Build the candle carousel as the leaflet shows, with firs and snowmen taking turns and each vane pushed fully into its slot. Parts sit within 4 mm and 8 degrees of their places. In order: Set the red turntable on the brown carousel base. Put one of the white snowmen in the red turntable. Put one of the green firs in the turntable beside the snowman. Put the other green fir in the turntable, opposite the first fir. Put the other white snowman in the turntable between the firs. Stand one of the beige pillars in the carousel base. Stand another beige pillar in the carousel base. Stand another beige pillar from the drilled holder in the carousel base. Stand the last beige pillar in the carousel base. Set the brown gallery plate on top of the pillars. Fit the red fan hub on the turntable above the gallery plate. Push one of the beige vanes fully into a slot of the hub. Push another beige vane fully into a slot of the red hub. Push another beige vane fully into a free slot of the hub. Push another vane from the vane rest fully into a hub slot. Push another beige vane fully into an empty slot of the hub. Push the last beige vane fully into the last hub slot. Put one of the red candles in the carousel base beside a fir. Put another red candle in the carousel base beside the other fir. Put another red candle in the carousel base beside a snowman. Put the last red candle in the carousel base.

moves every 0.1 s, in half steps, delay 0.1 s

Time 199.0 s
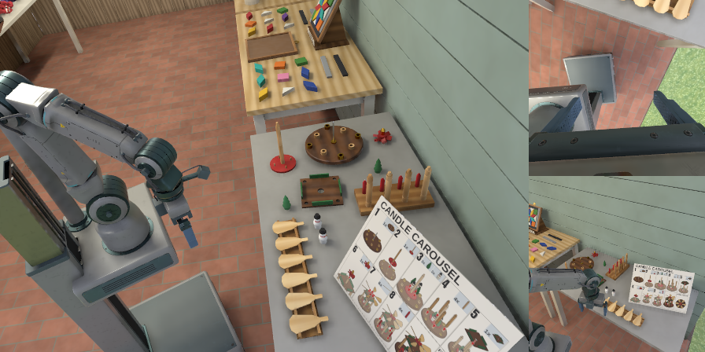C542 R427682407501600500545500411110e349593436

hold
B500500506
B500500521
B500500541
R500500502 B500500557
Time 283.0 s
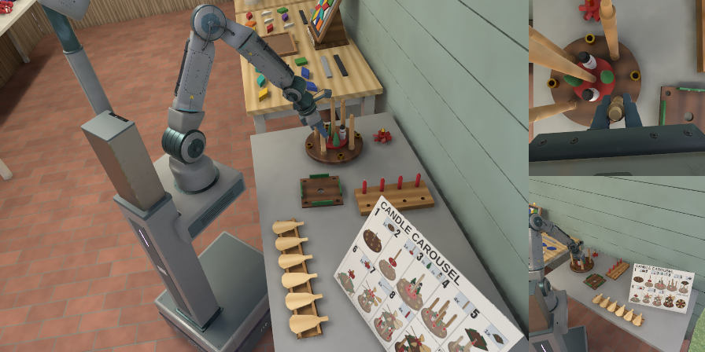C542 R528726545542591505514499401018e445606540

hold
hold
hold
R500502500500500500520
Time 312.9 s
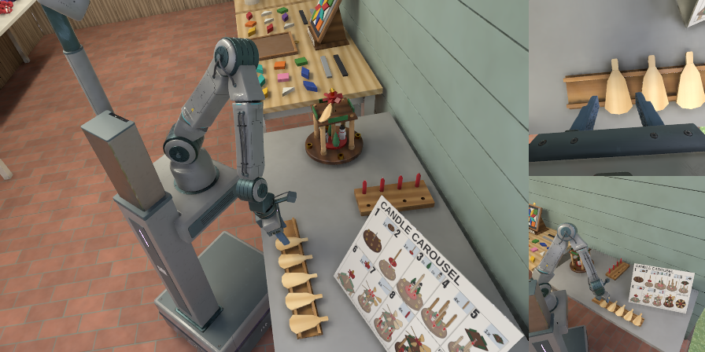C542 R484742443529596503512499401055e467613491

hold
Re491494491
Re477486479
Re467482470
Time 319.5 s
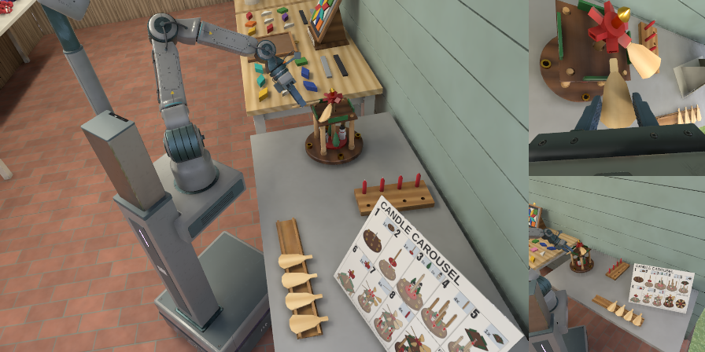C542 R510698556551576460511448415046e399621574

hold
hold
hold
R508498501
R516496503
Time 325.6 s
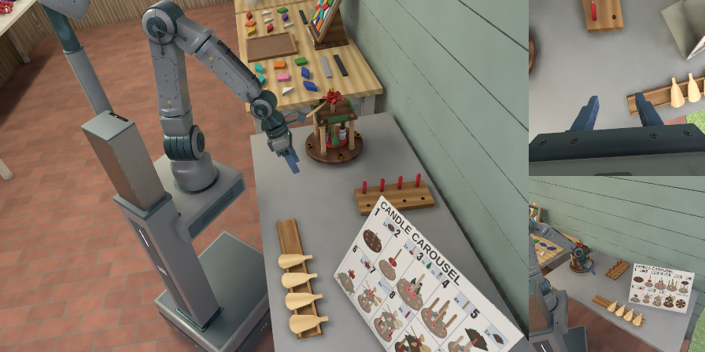C542 R499709483533593481497481402055e420593515

R493518462504498502500
R493518462504498502500
R494518460504498500500
R492520459504498500500
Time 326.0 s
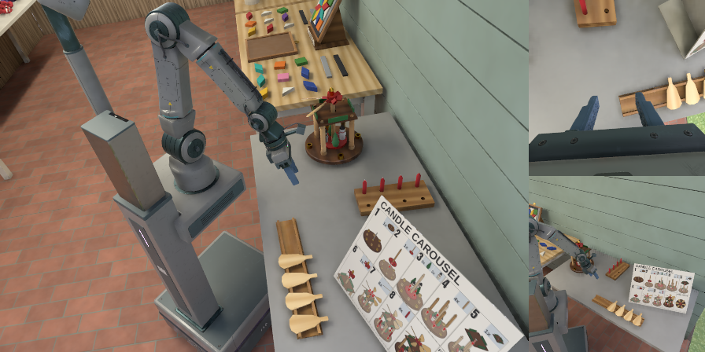C542 R497713475533593484499483401055e424593509

R490526454504496502500e539508486
R488530447504496502500e547510483
R488530442504496500500e551512479
R485534430506494501500e562518468
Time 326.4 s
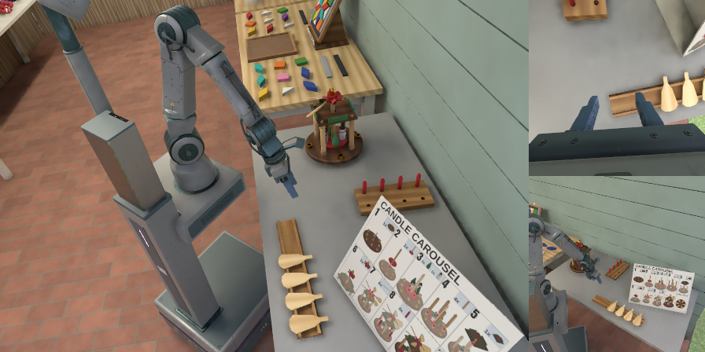C542 R495719466532594487501486401055e432595506

R483544414508492501500
R482554402508492501500
R479556399508492501500
R476556400507492503500
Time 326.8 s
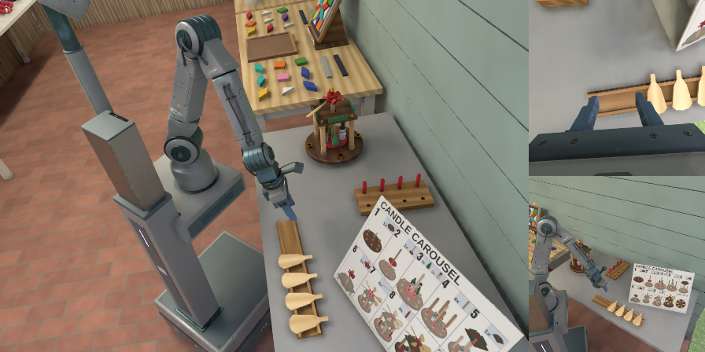C542 R492728449531595494506492401055e446600496

R477554403507494503500
R482548418508494501500
R485536441
R490520467502498501500
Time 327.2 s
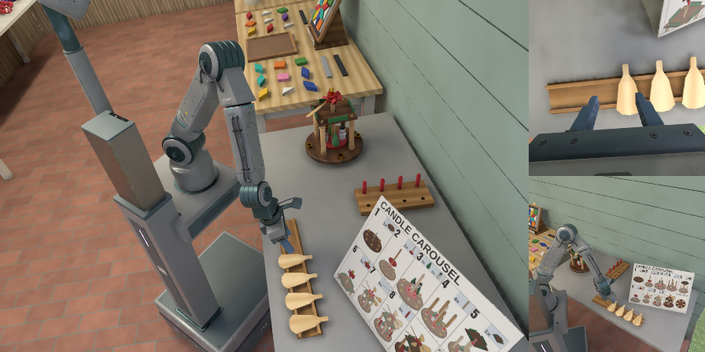C542 R487739430529596501511498401055e460611479

R495508487
hold
hold
hold
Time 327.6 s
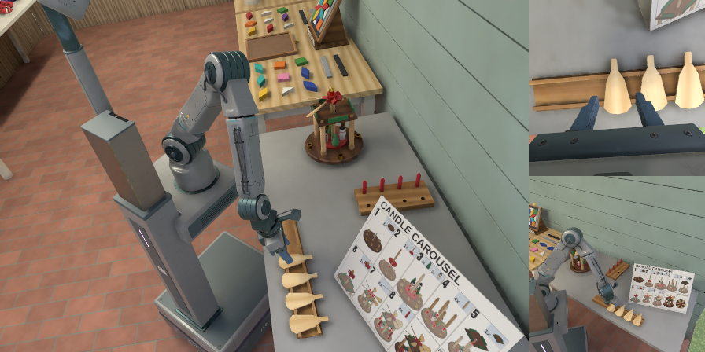C542 R486742425529596502512499401055e462614475

hold
R504522502
R507546503
R508558501
R506550501
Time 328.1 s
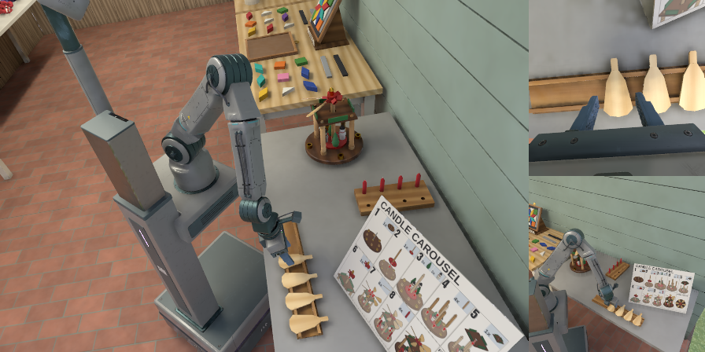C542 R486746426529596502512499401055e464616473

R504530502
hold
hold
hold
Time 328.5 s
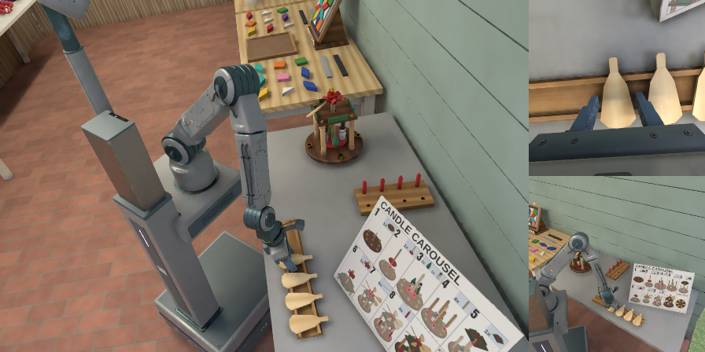C542 R487753426529596502512499401055e467621469

hold
R500500500500500500460
R500500500500500500460
R500500500500500500460
R500500500500500500490
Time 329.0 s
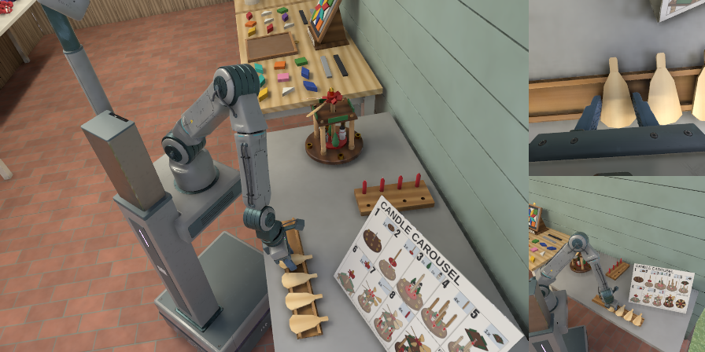C542 R487753426529596502512499401046e467621469

R500496500500500500490
R500480500500498500490
R504462506498496499500
R514446528496488500500
R526440551491478500500
